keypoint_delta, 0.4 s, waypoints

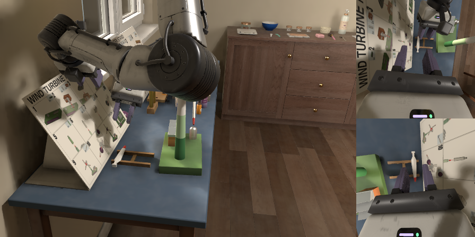R -162 441 924, -20 78 -59, -98 -20 6, 32. L -229 288 841, 15 77 62, 97 0 -22, 38. Base. Camera 581, 1 43 90, 100 -3 0

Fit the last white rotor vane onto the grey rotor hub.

R474559472527487486525508494 L500500500501500500501500500
